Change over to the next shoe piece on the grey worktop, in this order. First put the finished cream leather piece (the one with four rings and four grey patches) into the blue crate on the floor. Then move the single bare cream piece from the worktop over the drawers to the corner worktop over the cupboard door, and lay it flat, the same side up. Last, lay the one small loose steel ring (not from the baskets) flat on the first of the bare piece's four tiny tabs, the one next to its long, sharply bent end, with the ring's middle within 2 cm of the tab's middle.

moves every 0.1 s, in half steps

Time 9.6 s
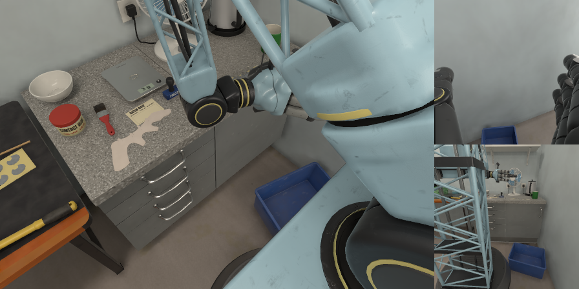C553 R559601375594506533533503406152t500408676i530590678m500590678r470590678e480482340

hold
Ri500503499r500503499
Ri500513494r500513494
Ri500520490r500520490
Ri500528483r500528483
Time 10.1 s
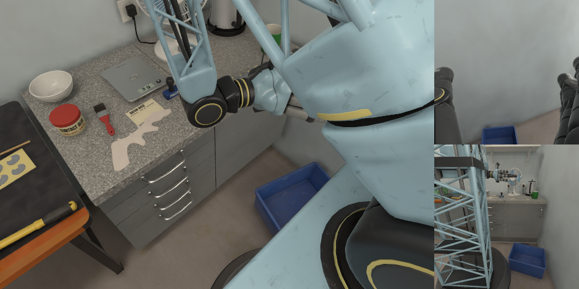C553 R559601375594506533533503406152t500408676i530606671m500590678r470606671e480482340

Ri500521485r500521485
Ri500511491r500511491
Ri500505496r500505496
hold
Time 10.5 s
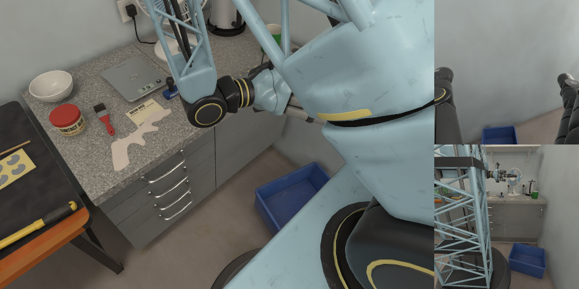C553 R559601375594506533533503406152t500407676i530618663m500590678r470618663e481482340

Ri500507494r500507494
R496504507499498504500t500504500m500497500
R490508520496498510500t500507500m500493500
R483516538491496519500t500510500m500490500
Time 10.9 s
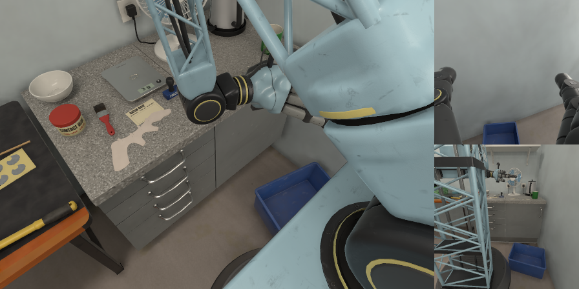C553 R558602377594511533533503406148t500413676i530625657m500584679r470625657e482481340

R475522555486494528500t500510499m500490499
R468528567482492535500t500509499m500490499
R465532576481490539500t500508500m500490500
R463534579481488542500t500507500m500490500
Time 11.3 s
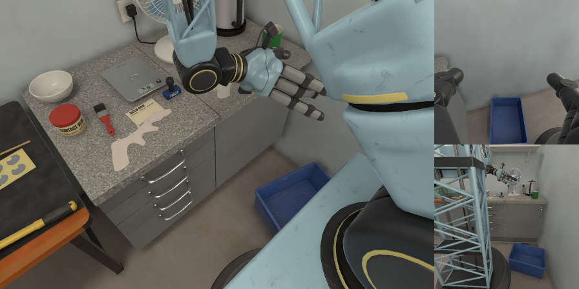C553 R552609391586536535538500407124t500424676i530625657m500571678r470625657e493472340

R463534582480488544500t500506500m500489500
R463534582480488544500t500507500m500489500
R464536583480488544500t500507500m500489500
R462538586483490541500t500508499m500489500
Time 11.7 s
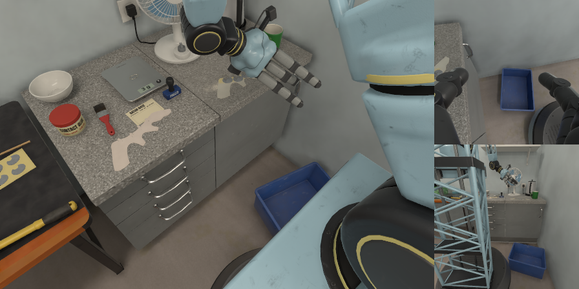C553 R544617407570563534544499410103t500431676i530625657m500558678r470625657e506466342

R458542593485490535500t500508499m500489500
R454548601489490528500t500509500m500488500
R450552605491492522500t500509500m500488500
R449554607493492520500t500509500m500488500
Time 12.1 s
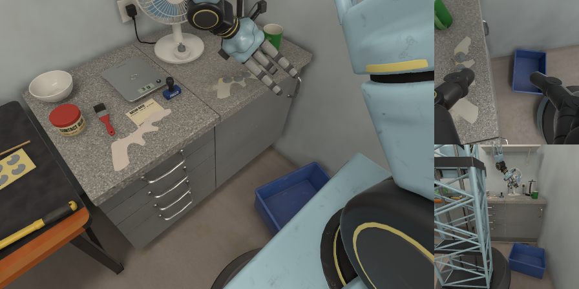C553 R536625424558575532548500412083t500440676i530625657m500546678r470625657e513471351

R450558605493492520500t500509500m500488500e529556570
R454566601494492519500t500509500m500488500
R459578595494492519500t500510500m500489500
R463586579493492517500t500511500m500489500
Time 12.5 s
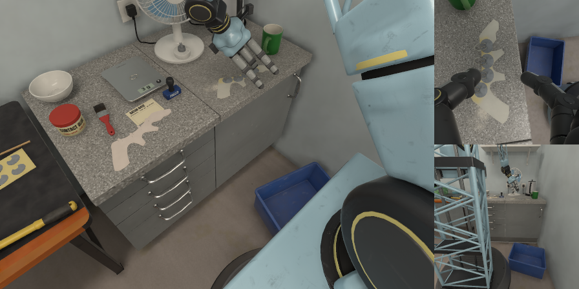C553 R525640447546584529552501415055t500451676i530625657m500530678r470625657e517483365

R471586563494494516500t500512500m500490500
R479574545497496513500t500512500m500495500
R486556528499496510500t500512500m500496500
R492534515499496507500t500512500
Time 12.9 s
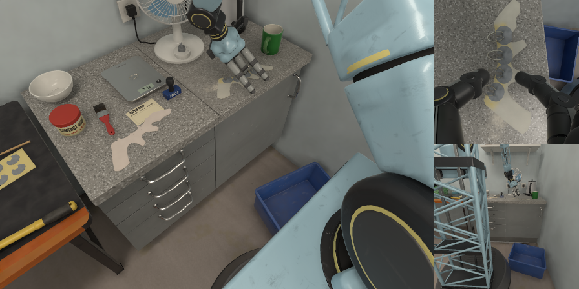C553 R521654455539588528554502416034t500465676i530625657m500522678r470625657e520496376

Rt500512500
R500504500t500502499m500496499
Rt500507498i500497503m500487496r500497503
Rt500502500i500499500m500501500r500499500
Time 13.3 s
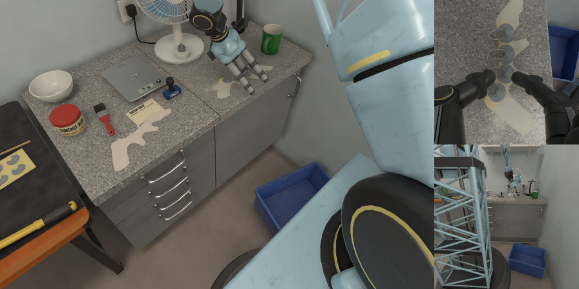C553 R521655455538588528555503417019t500473675i530623658m500515676r470623658e521498377

R503502503t500504500i500500499m500504501r500500499
R513512506t500500501i500502498m500506502r500502498
R523522513500502500500t500503499i500499501m500495498r500499501
R528528514t500501500i500501500m500501500r500501500
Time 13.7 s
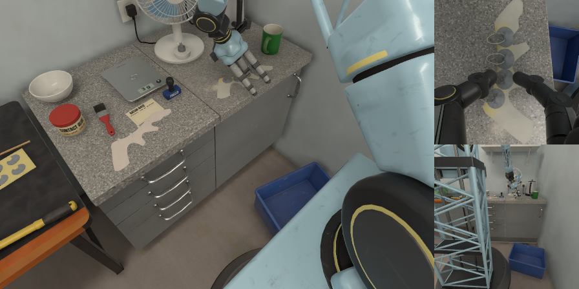C553 R523657456538588528555503416021t500474675i530624657m500519677r470624657e522499378

R523524513m500499500
R513514506t500501501m500504502
Rm500503501
hold
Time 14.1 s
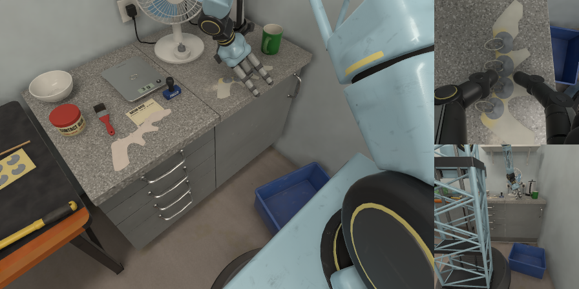C553 R526660458538588527554503416021t500476676i530625657m500520678r470625657e523502380

hold
R500500500
R500502500
R500504500
R500506500
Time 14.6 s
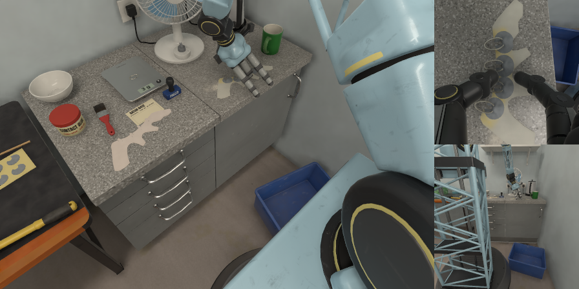C553 R526660458538588527554503416022t500476676i530625657m500521678r470625657e522502380

R500508500
R500508500
R500510500
R500512500
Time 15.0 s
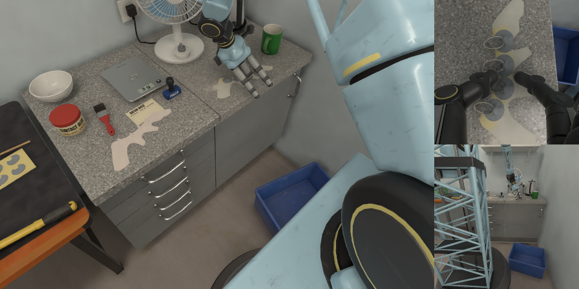C553 R526662458538588527554503416022t500476676i530625657m500521678r470625657e522504380

R500512500
R500512500
R501510498
R500500500
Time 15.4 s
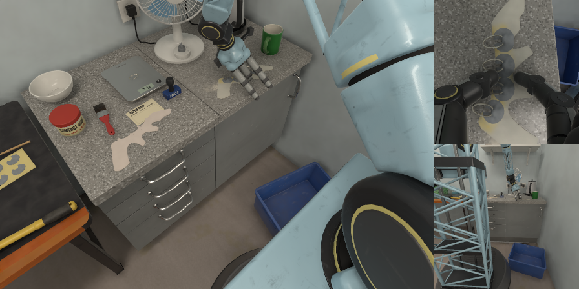C553 R526664458538588528554503416022t500476676i530625657m500521678r470625657e521505381

hold
hold
R501500498
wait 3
R500502500
Rm500501501
hold
hold
Rt500504500m500497500
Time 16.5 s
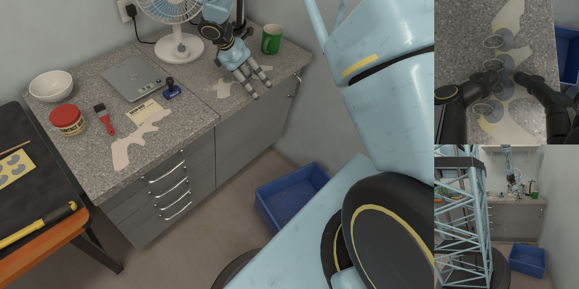C553 R526664458538588527554503416021t500476676i530625657m500521678r470625657e521505381

Rt500505500m500495500
Rt500505500
R500502500t500505500m500495500
Rt500505500m500495500
